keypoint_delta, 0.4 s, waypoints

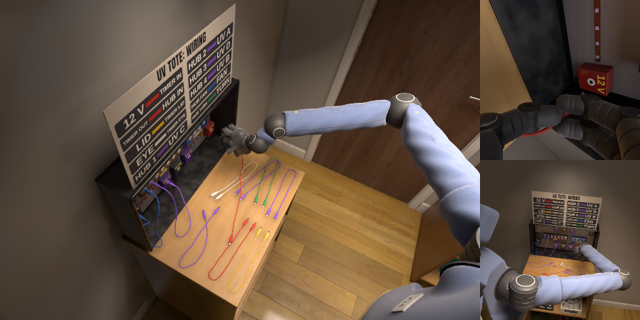R 19 1034 901, -42 67 61, -43 -74 51, 0, tips 0 -9 158, 15 5 159, -15 8 160. Base. Camera 1132, 5 79 61, 100 -7 0

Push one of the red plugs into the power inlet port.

R464534551501495506501495506t500502498i500499499m500498499 B500500500
